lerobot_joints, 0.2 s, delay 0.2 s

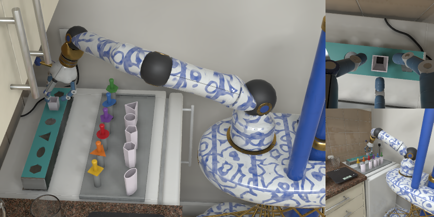R joints 162 -62 115 69 75 64 66, 728 -116 966, 43 5 -90, -36 -91 -22, 51, tips 0 -33 147, 29 17 147, -29 17 147. Torso joints 524. Base. Camera 278 1158 2091, 4 -74 -68, -100 -6 0
{"j1.pos": 162.2, "j2.pos": -61.6, "j3.pos": 115.2, "j4.pos": 69.0, "j5.pos": 74.9, "j6.pos": 63.7, "j7.pos": 66.1, "grip.pos": 36, "thumb_x.pos": 0.0, "thumb_y.pos": -33.3, "thumb_z.pos": 146.7, "index_x.pos": 28.8, "index_y.pos": 16.8, "index_z.pos": 146.6, "middle_x.pos": -28.6, "middle_y.pos": 16.7, "middle_z.pos": 146.7, "t1.pos": 523.7, "forward.pos": 0.0, "left.pos": 0.0, "turn_left.pos": 0.0}

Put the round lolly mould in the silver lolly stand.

{"j1.pos": 147.5, "j2.pos": -49.8, "j3.pos": 107.7, "j4.pos": 91.3, "j5.pos": 71.4, "j6.pos": 60.9, "j7.pos": 61.4, "grip.pos": 36, "thumb_x.pos": 0.0, "thumb_y.pos": -33.4, "thumb_z.pos": 146.6, "index_x.pos": 28.2, "index_y.pos": 16.1, "index_z.pos": 146.5, "middle_x.pos": -28.0, "middle_y.pos": 17.2, "middle_z.pos": 146.6, "t1.pos": 523.7, "forward.pos": 0.0, "left.pos": -0.1, "turn_left.pos": 0.0}
